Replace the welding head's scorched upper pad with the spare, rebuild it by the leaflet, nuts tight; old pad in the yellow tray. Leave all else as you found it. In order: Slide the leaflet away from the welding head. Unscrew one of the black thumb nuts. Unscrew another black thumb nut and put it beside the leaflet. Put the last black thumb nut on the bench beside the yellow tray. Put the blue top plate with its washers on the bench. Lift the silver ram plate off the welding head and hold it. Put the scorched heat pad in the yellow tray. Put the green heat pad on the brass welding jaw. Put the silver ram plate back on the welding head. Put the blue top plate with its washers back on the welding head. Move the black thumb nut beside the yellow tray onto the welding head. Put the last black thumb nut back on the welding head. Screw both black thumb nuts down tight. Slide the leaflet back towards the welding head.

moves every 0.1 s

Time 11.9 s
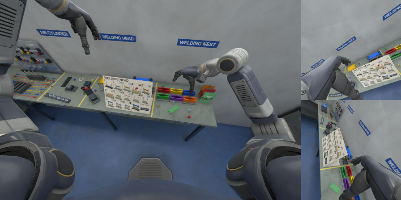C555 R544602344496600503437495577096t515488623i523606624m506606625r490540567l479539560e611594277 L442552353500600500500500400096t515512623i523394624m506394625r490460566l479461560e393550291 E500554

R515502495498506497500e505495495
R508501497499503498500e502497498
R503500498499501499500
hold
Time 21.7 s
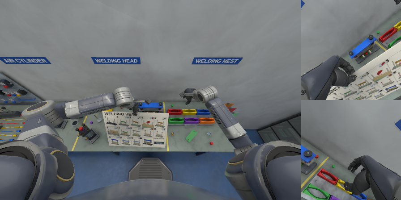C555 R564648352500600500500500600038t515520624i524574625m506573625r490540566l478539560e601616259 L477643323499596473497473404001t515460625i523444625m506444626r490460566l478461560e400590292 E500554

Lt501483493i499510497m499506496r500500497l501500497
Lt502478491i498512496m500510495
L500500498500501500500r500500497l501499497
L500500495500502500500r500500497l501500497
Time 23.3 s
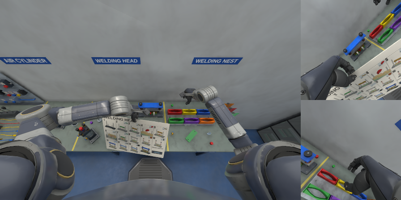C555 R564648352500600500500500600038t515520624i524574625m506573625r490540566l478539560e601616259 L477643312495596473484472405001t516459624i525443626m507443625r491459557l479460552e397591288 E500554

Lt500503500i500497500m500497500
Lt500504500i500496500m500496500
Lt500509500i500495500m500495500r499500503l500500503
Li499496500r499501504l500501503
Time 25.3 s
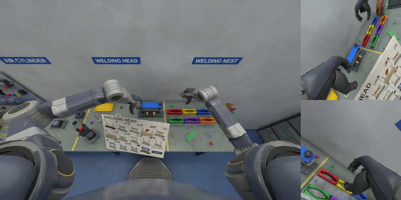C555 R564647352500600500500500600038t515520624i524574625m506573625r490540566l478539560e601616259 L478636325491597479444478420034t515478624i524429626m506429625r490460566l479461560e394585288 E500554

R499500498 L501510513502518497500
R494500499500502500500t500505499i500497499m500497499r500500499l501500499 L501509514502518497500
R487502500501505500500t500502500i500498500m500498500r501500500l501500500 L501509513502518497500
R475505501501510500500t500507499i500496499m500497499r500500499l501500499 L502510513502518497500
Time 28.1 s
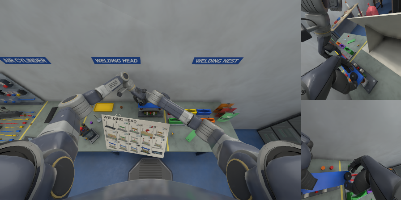C555 R521664356500600500556500583034t515522624i523571625m506571626r490540566l479539559e569620286 L482664356500600500406500534034t515478624i524429626m506429625r490460566l479461560e422595303 E500554

R500507498 L500506498
L501503498
hold
L500499499
Rt500504500i500496500m500495500 Lt500495500i500505500m500504500
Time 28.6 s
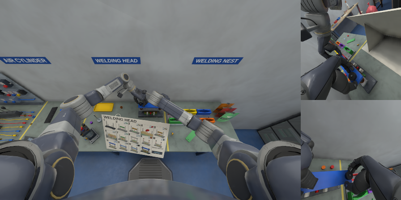C555 R521665355500600500556500583034t515522624i523571625m506571626r490540566l479539559e569620285 L482665356500600500406500534034t515478624i524429626m506429625r490460566l479461560e423596303 E500554

Rt500505500i500495500 Li500506500
Ri500495500m500494500 Lt500495500i500506500m500504500
Rt500504500i500495500m500495500 Lt500496500i500505500m500504500
R500500499t500504500i500499500 Lt499500500i500501500m500502500
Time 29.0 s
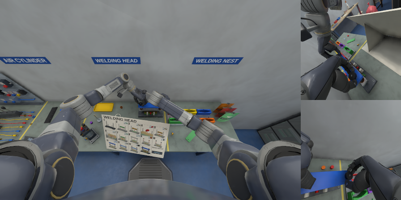C555 R521665355500600500556500583024t515527624i524567626m506566626r490540566l479539559e569620285 L482665356500600500406500534024t515473625i524435626m506433625r490460566l479461560e423596303 E500554

Rt499500500i500498499m500499499 Lt501479493i499511496m500509496r500500499l500500499
Rt502521493i499488496m500490495r500500498l500500499 Lt504462483i497519492m499516492r500500497l500500497
Rt504537483i497480492m499482490r500500497l500500497 Lt505459480i497521492m499517492l501500497
R500499499500496501500t504531487i498483494m499485493l501500497 L501499498500497500500t504464484i497519493m500515494r500500497
R500499499500477501500r500500497e520500491 L501499499500477501500t504468486i497518494m500513495r500500497l501499497e480505487
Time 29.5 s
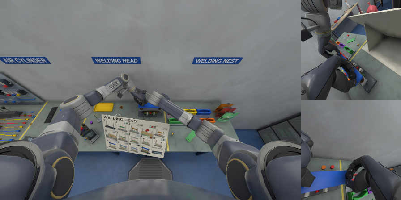C555 R521666355500600500554500584019t515530624i524565625m505563624r490540563l479539557e569620285 L482665356500600500405500533018t515470624i524437625m505436624r490460563l479461557e422596303 E500554

R500499499500457500500t504528489m501486495r500500497l501501498 L500499498500457501500t504467486
R500499499501453500500t504530487i497483494m501486494l500500498e536497483 L500499498501453500500t504471488i497516495m499512495r500500497e465510472
R500499499501457500500t504530488r500500497l500500498 L500499499501457499500t503479493i498512496m500508497r500499497l500500498
R499499499500459500500t503525491i497486496m499487495l500500498 L501500499500459499500t503484495i498509497m501506498l500500498e484509480
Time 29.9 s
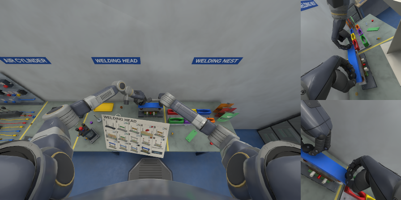C555 R521666356500600500493500600019t515530624i525564625m507564625r490540560l479540555e583619279 L481665356499600500405499469019t514470624i524437626m505436624r490460559l479460554e407600292 E500554

R499499499500460500500t503524491r500501497l500501498 L501500499500461499500t502488497i498507498m501504499r500499497l500500498e495521478
R499499498500461500500t503522492i497487496m499489495l500501498 L500500499500462500500l500499498e503525479
R499500497499462500500t503520493i497489496m500490496r500501498l500501498 L500499499499462500500t503485496r500499498
R500500498499463501500t503518495i498489497m500491497r500501498 L500500499500462500500t504481494i499510497m500507497l500499499
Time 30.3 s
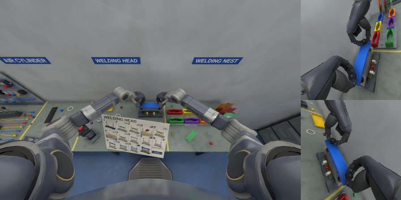C555 R521665356501600500438500579019t515530624i524564625m505563625r490541558l478541552e594609282 L482665356500600500438500422020t514471624i523437625m506435625r490459557l478459551e407609283 E500554

R500500498499463501500t503517495i498490497l500501499 L500500499500461500500t505479493m500508497r499498499
R500500497500462500500t502520494i498488497r499501499 L500499499500460500500t505477492i498512496m499510496l500499500
R499500497500460500500t502519493r499502499 L500499499500460501500e530517501
R500500497499458500500t501517495i499489497m500492497r500501500 L500499499500459501500t504480494i498510497m500508497
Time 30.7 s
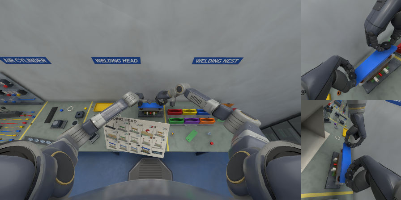C555 R521665356501600501405500532019t516530624i523565626m505563625r490542556l478542551e594602290 L482665356501600500492500400019t515471624i524437625m506436625r490457556l478458551e418619279 E500554

R500500497499453500500t501507498i500496499m500497499 L500500499499454501500t501492498i500504499m501503499e536505517
R500500497500451500500t500499500i500501500m500501500r501499500 L499499499499451501500t500501500i501500500m501499500l500501500
R500500497500483500500t501498500i500502500m500502500r500499500 L500499499500482501500t500502500i500498500m500498500
R500500497500526500500t501497500i500503500m500503500e519507483 L500500498500525501500t501502500i500496500m500497500e481499491
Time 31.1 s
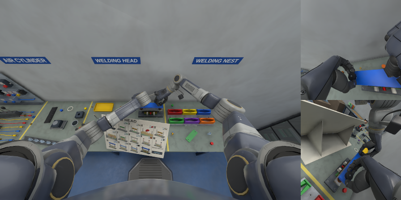C555 R521665355500600500402500480023t515527624i524566626m505565625r491542556l478542551e584598299 L482665356501600501542500409023t513474624i524437625m507435625r490457556l478459551e430620283 E500554

R500499496500545500500i500503500 L499500496500545501500t501501500m500497500
R499498497500545500500t500498500 L498499496500545501500m500499500e466492490
R499499499500542500500e515512477 L499500498499543500500i500498500r500501501e469485499
R499500500500541500500m500499499e502525473 L499501500499541500500l501500501
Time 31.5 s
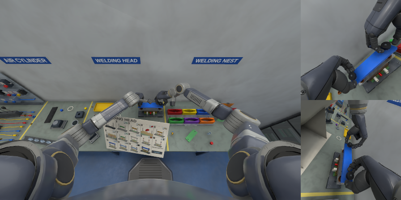C555 R521665356501600500411501545028t516526624i524569626m505569626r490541556l478542551e595603289 L482665356500600500478500403027t515475624i524433626m506432625r490457556l478459551e415617280 E500554

R499500500500540501500e494529474 L499502500499540500500
R500499499501539500500 L499501499500539500500r500500502l501501502
R500498499501538500500 L499499499500538500500m500499500r501503503l501501504
R500498499500539500500r500500501l500499501 L499499499500538500500i499500500r500502506l500501503
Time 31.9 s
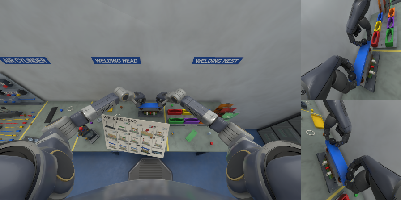C555 R520665356499600500451500587028t516525624i524569626m505568625r490541556l478542551e590615278 L482665356499600500427500432028t515475624i524432626m506433625r490459558l478460553e406606285 E500554

R501499499500539500500m500501500r500499502l500499502 L499499500499538500500r500500504
R501500500500540499500m501501500r500499504l501499504 L499499500499539500500r500501503l501502503
R501501499500541499500t499501500i500496499m501498500r500499509l501498508e470508510 L501499499500541499500t500497500i500503500m500502501r500500504l501501505
R500501499500546499500t499504500i500494499m501496500 L501500499500546499500t500495500i500505500m500504501
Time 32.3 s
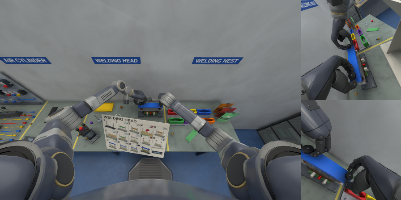C555 R521665356499600500509500600028t516525624i524569626m506568625r490540561l479540555e579622277 L481665356499600500401499485027t515474624i524432626m506432625r490460564l479462558e411601293 E500554

R500500499500549499500 L501499499500549500500m500505500l500499502
R500500498500517499500t500504500i500497500m500497500e487497511 L501498499501517500500t501491498i499505499m500504498l500499500
R500500498499474500500t502517495i499493498m500493497r500500499l500500499 L500499498501474500500t503476491i498511496m499510495r500500497l500500498e478506484
R501499497499455500500t505537483i497483494m499483492r500500497l500500497 L499499497501455500500t503467486i498515494m499512493l501500497
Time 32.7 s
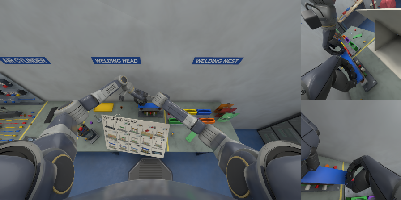C555 R521665355500600500530500596021t516528624i524564625m506564625r490540566l479539560e574622279 L482666355499600500400499505020t515471624i524435626m506436625r490460565l479461559e415600296 E500554

R501499497501454500500t506547473i496477490m499478488l501500497e531495486 L500498497500455500500t502478492i498511496m500509496r500500497
R501499498501456500500t504540479i497479491m499480490r500500497l501501497 L502499498500457500500i498512496r500500497l501499497e485514477
R501499499500458500500t503536482i498480492m499481491r500500497l501501497 L502499498500459500500t504477491i498513496m500512495r500500497e498526473
R500499499499458500500t502532486i498483494m498484493 L501498498501459499500t504475490l500500498e506529474
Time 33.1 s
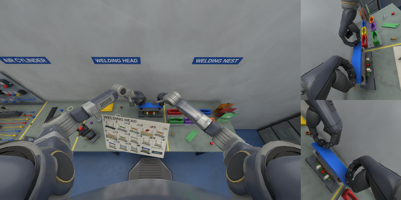C555 R521665355500600500464500593018t516531623i525564625m506564625r490540562l479540556e587618276 L481666356499600499418499443019t513470624i524435625m506435624r490460561l479460555e408607285 E500554

R500499499500459500500t501525490i497488496m500488495r500500497l500500498 L501498499501459500500r500500497l500500498
R500500499500460500500t500517494i497492497m501492496r500500497l500500498 L502498499500460500500t505476491l500500498
R501500499500460500500t500512496i498494498m501494497l500500498 L502498500501459500500t505477491i498512496m499511496r500499497l500499498
R501499499500459501500t499506498i499496499m501497499r500501497l500501498 L501498500501458501500t505477492l500499498
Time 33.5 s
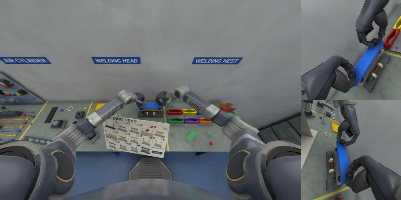C555 R521665356501600500417501556020t515530623i524565625m506565624r491540558l479540553e594607285 L482666356501600500466500406019t513470624i524436625m506435624r490460558l479460553e415618277 E500554

R500499499500458501500t500510497i499493498m500494498 L501498500500458501500t505478492i498511496m500509496
R500500499500455500500t500509498i499495499m500495499r500500499 L501498500500456501500t503485496i499507498m500506498e531506512
R500500499500451500500t500503500i500499500m500499500r500499501l500499501 L500498500501451501500t500496499i500502499m500501499l500500501
R500499498500461500500t500499500i500501500m500501500 L500498500501461501500t500501500i500499500m500499500r500500501
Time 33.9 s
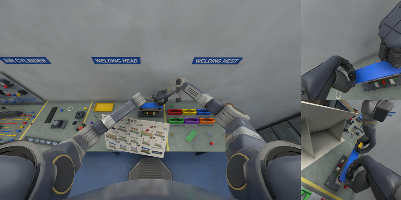C555 R521665356501600500400501491021t515529624i524565625m506566625r491540557l479541552e585601297 L482666356501600500533499406020t513471624i524436625m506435624r490459557l478459552e429622281 E500554

R500499498500500500500t500498500i500503500m500502500r500500501 L500498499500500501500t500502500i500497500m500497500e500499503
R500500498500536500500m500502500e525512476 L500498498500536501500i500497500m500497500e473500488
R500499497500548500500 L499499497500548501500m500498500
R499498497501547500500e517519468 L498499497500548501500m500501500
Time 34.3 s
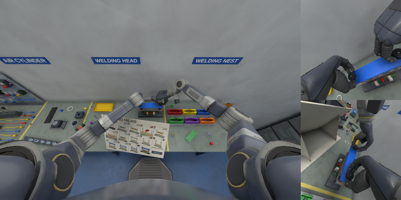C555 R521665355501600500401501513026t516528624i524568625m506568625r491540558l478540553e591604290 L482665356501600500512500401026t513474624i524433625m506432624r490459558l478459553e423622277 E500554

R498499498501545500500i500499500m500500499e501530467 L498500499500546500500
R499500500500543501500m500499499 L499501500500544500500t500501500m500501500r500500501l500501501
R500500501500542501500i500499500e488525478 L499501500500543500500m500501500
R500499500500542500500 L499500500500542500500
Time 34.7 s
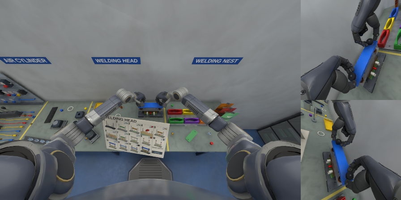C555 R521665356500600500436500577026t516527624i524567625m506569624r491540558l478540553e590616278 L482665356500600500440500420026t513474624i524433625m506433625r490459559l478460553e411614280 E500554

R500499499500542500500t500498500m500499500r500500502l500500501 L498499499500541500500
R500499499500542499500 L499499499500541500500t501501500m500499500r500500502l501500502
R501500499500543499500t500499500l501500502 L500499500500543500500
R501501499500544499500t500503501i500497500m500498501r499500507l501499506e472505512 L501499499500545500500t502496500i499502500m501499500r500500507l501501506
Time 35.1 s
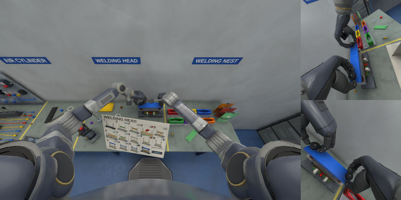C555 R521665356499600500495500600027t515526624i524567625m506568624r491540560l478540554e578624274 L481665356499600500404499471027t514475624i524433625m506433625r490459560l479460555e411605290 E500554

R501501499500549499500i500496500m500497501 L501499499500549499500t501495500i499503500
R501500499500546499500t500504500i500501500m500496500l500500504 L501499499500545499500
R500499498500508500500t500508498i499497499m500497499r500501501e494498507 L501499499500508499500t501490497i499504499m500504499r500500501e507494508
R500499498500467500500t503524491i498488496m500490495r500500498l500501498 L500499499500468500500t503467486i498514495m499516494r500500497l500500498
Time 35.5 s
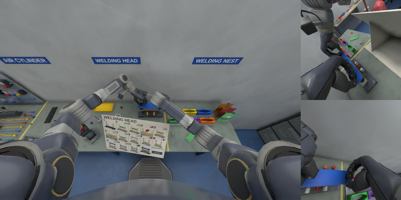C555 R521665355500600500547500588023t515528625i524566625m506565625r490540566l479539559e569624279 L482665356500600500403500524024t516472625i523434625m506432625r490459566l479461560e420600299 E500554

R501499497500452500500t505537482i498481493m499484492r500500497e531501481 L500499497501452501500t506451470i497525490m499524488
R501498498500451500500t504536483i498483494r500500497l501500497 L502498497501451500500t507452470i497527489m499523488l501500497e479520467
R500498499501452500500t503534484i497481493m500483492r500500497l501500498 L503498498500453499500t509453471m497524488r500500497l501499497e496530465
R500498499501454500500t502532486m500484493r500500497l501500498 L502498498500455500500t511457476i492519492m494523490e506531469
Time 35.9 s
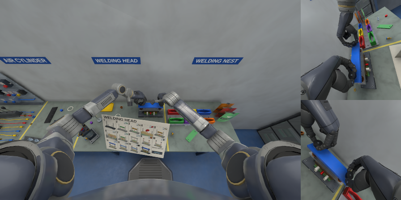C555 R521665355500600500472500596018t516531624i524564625m505564624r490540563l479539556e583622273 L481666356500600499414499449013t506467622i531443623m512434624r491459563l479461557e410610284 E500554

R500499499500455500500t502531487i497483494m500485494r500500497l500500498 L502497499501456500500t516463482i490508497m493520492r499500497l500500498
R500499499499455501500t501527489i498485495m500488495r500500497l500500498 L501497500501456500500t519470487i492505498m493517493r499500497l500500498
R500499499500456501500t501523491i499487496m501489496l500500498 L500497501501456500500t520476491i495505498m495513495l500500498
R500499499500456500500t501520493i499489497m501491497r500501497l500501498 L500498501500455501500t514484495i497505498m499508497r500499497l500499498
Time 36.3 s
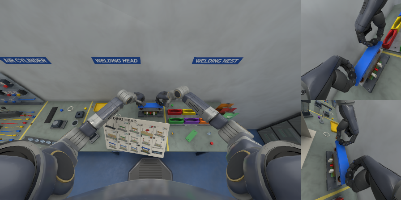C555 R521665356501600500418501557019t516531624i524564625m506565625r490540559l479540554e592612282 L481665356501600500464500407018t516469624i525436625m505436624r490460559l479460554e418621275 E500554

R500499498500455500500t500518494i498490497m500492497l500501498 L501498500500454501500t504491498i498504499m500503499l500499498
R500499498500452501500t500511497i499494498m500495498r500500499l500500499 L502498500501453501500t499495499i499503499m500501500r500500499l500500499e531503515
R500499498500449501500t500502500i500499500m500499500r500499501l500499501 L502499499501449501500t497498500i501501500m500499500r500501501l500501501
R499499498500455501500t501499500i500501500m500501500 L501499499500455501500t499500499i501499500m500499500
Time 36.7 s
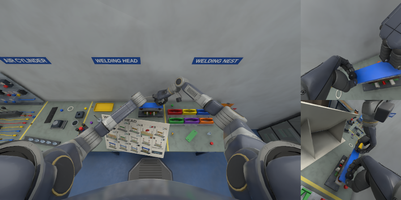C555 R521665356500600500401500488021t515529624i524565625m506565625r490540558l478540552e584603296 L482665356501600500535500406021t517471625i524435625m505436625r490459558l478460553e431624279 E500554

R499499498500475500500t501498500i500503500m500502500r500500501 L501498499500475501500t501501499i501498500m500498500
R500499498500492500500t500498500i500504500m500503500 Lt501502499i500496500m500497500
Ri500503500 L499499498500499501500t501502500i500497500m500497500
R500499498t500499499i500499500 Li500499500
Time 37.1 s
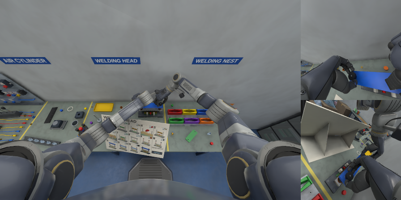C555 R521665355500600500406500466027t516527624i524568625m506568625r490540559l478540553e578600301 L482665356501600500555500416027t518474624i524431625m505432625r490460559l478461554e436623282 E500554

Rt500498500i500499500m500499500r500500502l501500501 Lt499503500r500500502l501500502
Ri500499500 Lt498501500m501501500l501501502
Rl500500502 L499500500i499500500m501501500r500499504l501501503
Ri500501500m500501500r500501503l500500504 L499500499r500500504l500500502
